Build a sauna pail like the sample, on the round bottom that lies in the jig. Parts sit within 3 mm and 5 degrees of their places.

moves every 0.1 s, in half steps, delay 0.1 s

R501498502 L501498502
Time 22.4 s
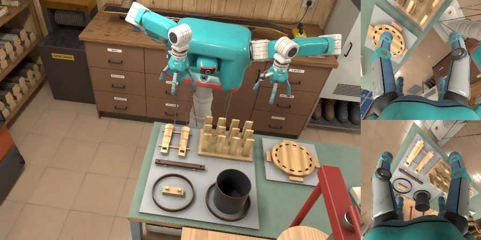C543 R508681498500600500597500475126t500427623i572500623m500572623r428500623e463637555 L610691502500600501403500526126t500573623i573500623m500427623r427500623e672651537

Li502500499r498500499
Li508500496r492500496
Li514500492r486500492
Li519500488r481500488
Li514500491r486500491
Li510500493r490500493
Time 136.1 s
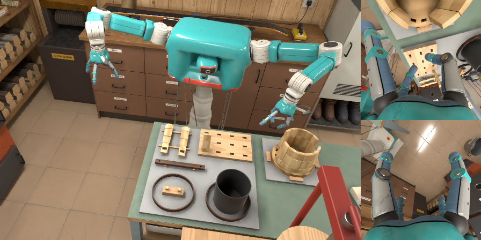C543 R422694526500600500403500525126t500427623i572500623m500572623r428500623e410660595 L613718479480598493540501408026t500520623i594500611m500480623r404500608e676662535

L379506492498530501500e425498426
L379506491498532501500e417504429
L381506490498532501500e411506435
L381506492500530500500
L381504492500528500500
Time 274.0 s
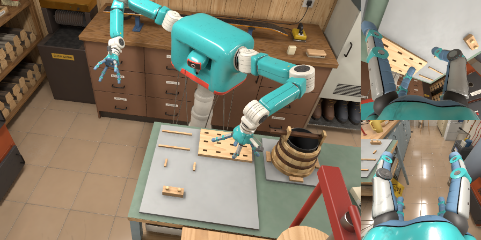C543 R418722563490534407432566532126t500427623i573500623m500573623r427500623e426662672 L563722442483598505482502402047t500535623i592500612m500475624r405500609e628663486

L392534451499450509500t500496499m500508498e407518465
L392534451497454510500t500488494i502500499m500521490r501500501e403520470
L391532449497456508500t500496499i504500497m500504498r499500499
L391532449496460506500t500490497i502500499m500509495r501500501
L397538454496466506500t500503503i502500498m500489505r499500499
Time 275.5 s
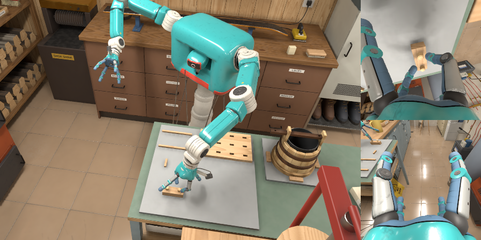C543 R417722563490534407432566532126t500427623i573500623m500573623r427500623e426662672 L512750417475596486548500412028t500521623i596500609m500479623r405500610e574684477

L501498502
L499508498
L499518496t500497500m500503500
L499520498t500496498m500505498r499500499
L500516500t500497500m500503500r498500498
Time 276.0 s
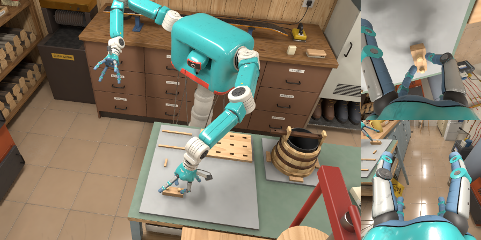C543 R418722563490534407432566532126t500427623i573500623m500573623r427500623e426662672 L511752417475596486548500412027t500520623i596500609m500480623r405500610e572686477

L503508501t500495498i499500501m500506497r499500499
Lt500500501i501500500m500500501r498500498
Lt500496499i499500501m500506498r499500499
Lt500493496i495500504m500511495r501500501
Lt500488494i493500505m500518491r504500503
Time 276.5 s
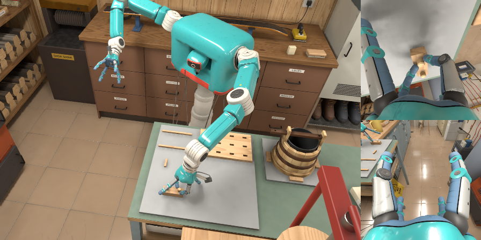C543 R418722563490534407432566532126t500427623i573500623m500573623r427500623e426662672 L511755416475596486548500412017t500516622i596500609m500485622r406500611e572688477

Lt500488493i494500505m500517490r505500504
Lt500489494i497500502m500515491r505500504
Li498500501r506500504
Lt500489494r504500503
Li496500502
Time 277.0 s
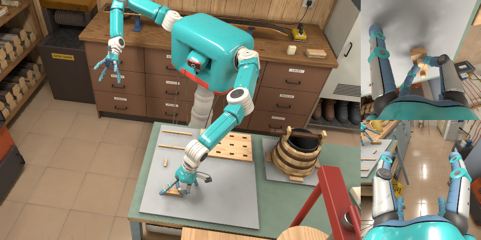C543 R418722563490534407432566532126t500427623i573500623m500573623r427500623e426662672 L511755416475596486548500412010t500512621i586500617m500489620r413500616e572688477

Li495500503r502500501
Li494500503r501500500
L501494502
L501482502i496500502r503500502
L500468500i496500502r505500503
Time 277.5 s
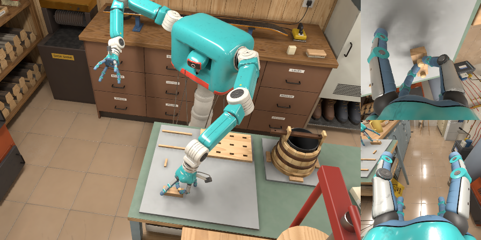C543 R418722563490534407432566532126t500427623i573500623m500573623r427500623e426662672 L511755417475596486548500412010t500512621i579500620m500489620r416500618e572688477

L501458502
L505450502500504500500r502500501
L523446510500518500500
L543444522500538500500r501500500
L574448536500564500500
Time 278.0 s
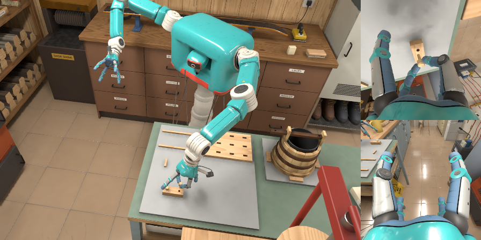C543 R417722563490534407432566532126t500427623i573500623m500573623r427500623e426662672 L513744417474596488543500410010t500512621i576500622m500489620r420500620e576681476

L598454548501584502500
L603460551501594502500r503500501
L593462548500598500500
L585466545502598499500
L580468542502598499500
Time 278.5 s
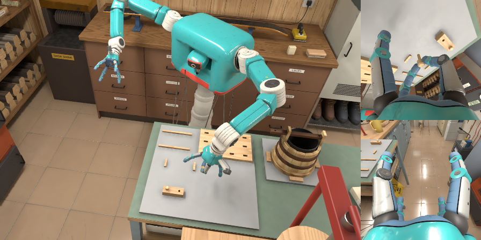C543 R418722563490534407432566532126t500427623i573500623m500573623r427500623e426662672 L537733430472596509469500405010t500512621i576500622m500489620r424500621e603673476

L578468541500600500500e536484510
L578470541500600500500e532480511
L575470540500600500500
L573470541500600500500
L573468541500600500500
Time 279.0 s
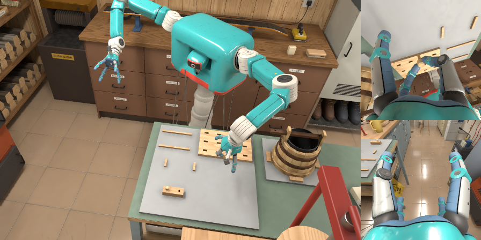C543 R418722563490534407432566532126t500427623i573500623m500573623r427500623e426662672 L558725441491596528405500469010t500512621i576500622m500489620r424500621e614669479

L575470540499598498500
L576468542499598498500
L577468544502600499500
L581468544502600499500
L584466547502598499500
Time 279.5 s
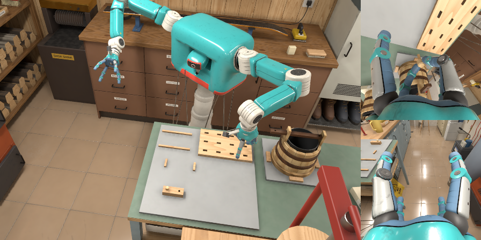C543 R418722563490534407432566532126t500427623i573500623m500573623r427500623e426662672 L579717452517596523419500558010t500512621i576500622m500489620r424500621e628665485

L592462551500598500500
L598462555499596498500
L598464555501584497500
L587468548502568499500e576504587
L560490533502542499500
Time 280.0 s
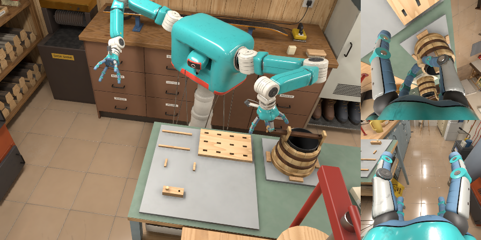C543 R418722563490534407432566532126t500427623i573500623m500573623r427500623e426662672 L605708465529596501494501600010t500512621i576500622m500489620r424500621e650661505

L530512516502520499500
L510512505
L503504501
L503498501500500500500
hold
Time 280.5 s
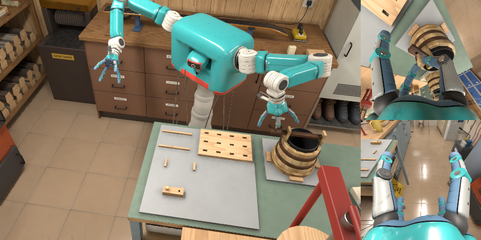C543 R418722563490534407432566532126t500427623i573500623m500573623r427500623e426662672 L613709470529596496514500599010t500512621i576500622m500489620r424500621e657663514

L500498500
hold
hold
hold
L501502497504500500500
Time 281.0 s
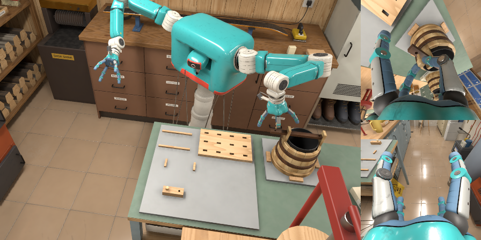C543 R418722563490534407432566532126t500427623i573500623m500573623r427500623e426662672 L613709470529596496515500599010t500512621i576500622m500489620r424500621e657663514

L499508492508500499500
L499510492506500500500
L500510494504500500500
L501508497
L500506500
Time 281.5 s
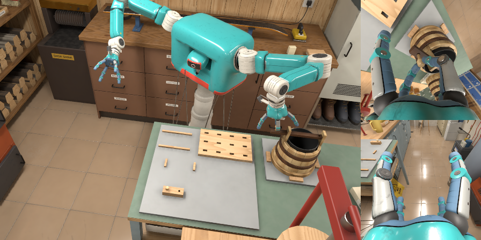C543 R418722563490534407432566532126t500427623i573500623m500573623r427500623e426662672 L613711468529596501514495599010t500512621i576500622m500489620r424500621e656663512

L501504502
hold
hold
hold
L504502500
L510504498
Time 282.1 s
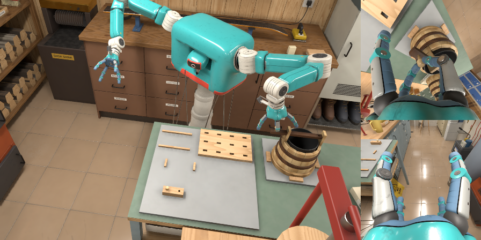C543 R418722563490534407432566532126t500427623i573500623m500573623r427500623e426662672 L613712468529596501514495599010t500512621i576500622m500489620r424500621e656662512

L515502499
L519500499
L521500498
L521498498
L520498497
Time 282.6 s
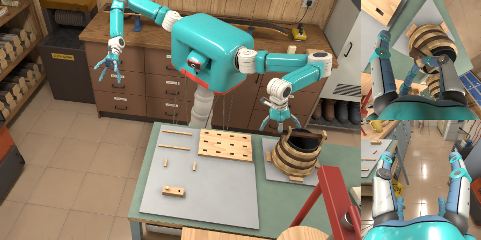C543 R418722563490534407432566532126t500427623i573500623m500573623r427500623e426662672 L617713468529596501514495599010t500512621i576500622m500489620r424500621e657662514

L518500497
L515504499
L511508500499500498500
L502506499497500486500
L494502500496500474500
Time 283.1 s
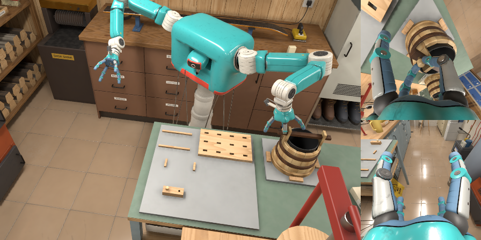C543 R418722563490534407432566532126t500427623i573500623m500573623r427500623e426662672 L621715467529596500514495599010t500512621i576500622m500489620r424500621e659662517

L491500499496500472500
L493498498498500477500
L498496501499500487500
hold
hold
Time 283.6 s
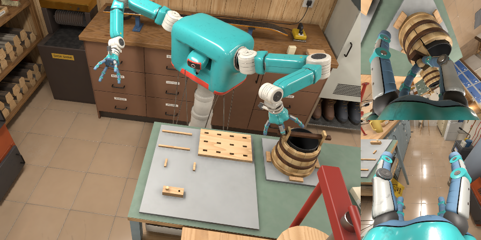C543 R418722563490534407432566532126t500427623i573500623m500573623r427500623e426662672 L620715467548588498514495599010t500512621i576500622m500489620r424500621e654662510

L501496504
hold
L501498504
L501498504500500504500
L503498501501500508500
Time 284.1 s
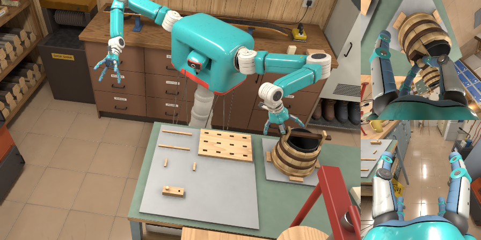C543 R418722563490534407432566532126t500427623i573500623m500573623r427500623e426662672 L620715467548588498514495599010t500512621i576500622m500489620r424500621e654662510

L504498499501500513500
L506498498502500516500
L506498500502500512500
hold
hold
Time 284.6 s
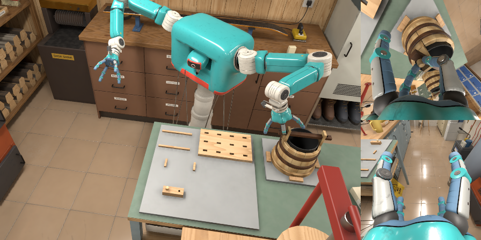C543 R418722563490534407432566532126t500427623i573500623m500573623r427500623e426662672 L621715467538592499514495599010t500512621i576500622m500489620r424500621e657662514

hold
hold
L501502502
L500506500t500491495m500511494
Lt500497498m500504498
Lt500501500m500499500
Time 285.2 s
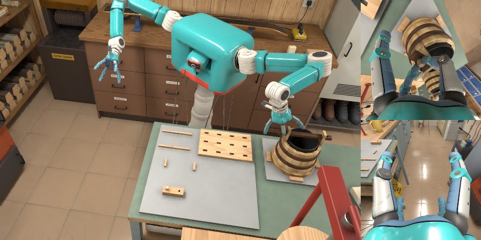C543 R418722563490534407432566532126t500427623i573500623m500573623r427500623e426662672 L621716467538592499514495599010t500512621i576500622m500489620r424500621e657662514

Lt500502500m500498500
Lt500503500m500497500
hold
hold
Lt500502501i510500495m500496501r490500495
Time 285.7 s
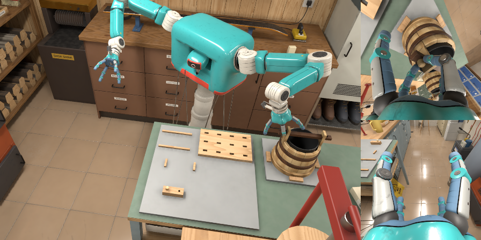C543 R418722563490534407432566532126t500427623i573500623m500573623r427500623e426662672 L621716467538592499514495599016t500516621i576500622m500486620r424500621e657662514

L501496502t500503501i512500493m500495502r488500494
L501482502t500504501i511500493m500495502r489500493e502506499
L498464501501498502500t500503501i510500493m500496502r490500493e501508497
L487448494501486502500t500502501i510500493r491500493
L467446487500470500500m500498501r493500494
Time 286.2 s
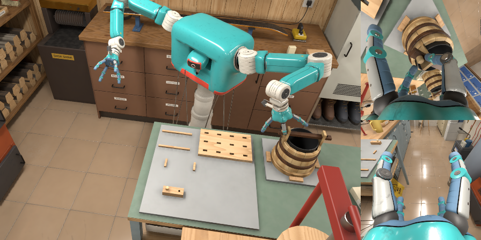C543 R418722563490534407432566532126t500427623i573500623m500573623r427500623e426662672 L621713467538593500514495599026t500520622i588500615m500481622r411500615e657662514

L434480472498448501500i504500497
L405518459499426503500r498500498
L396536456499414503500
L401536459498408501500i501500499
L409532462496406501500
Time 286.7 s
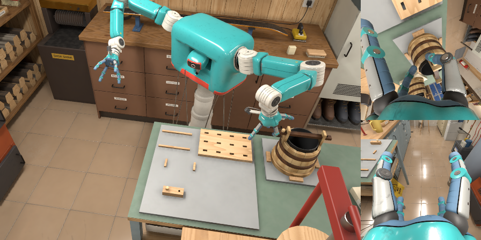C543 R418722563490535407432566532126t500427623i573500623m500573623r427500623e426662672 L601710459532593519460495592029t500521623i596500609m500479623r405500609e641663495

L414528464496406501500
L419526467496406501500e445508467
L421526468496406501500
L424524469496404500500
L427526470497404499500
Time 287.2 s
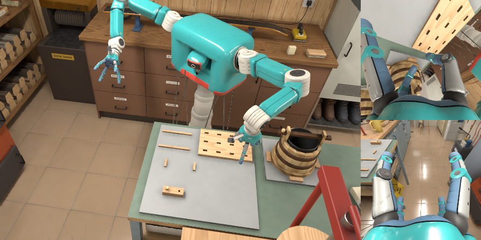C543 R418722563490534407432566532126t500427623i573500623m500573623r427500623e426662672 L577719450506594534404497527029t500521623i596500609m500479623r404500609e624666484

L427524470497406499500
L427524472497406499500
L427524472497404499500
L425524473497404499500
L425524471499404498500e471498492
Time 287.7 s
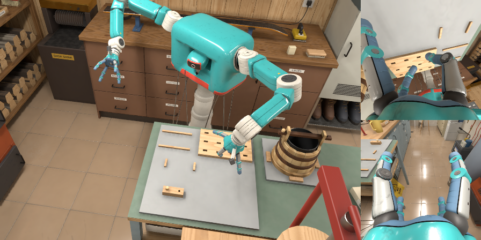C543 R418722563490534407432566532126t500427623i573500623m500573623r427500623e426662672 L555726441479594526419498441029t500521623i596500609m500479623r404500609e617670480

L423524472499406498500
L418524471499406498500
L416528470500404500500
L413528467500404500500
L408530466502404499500
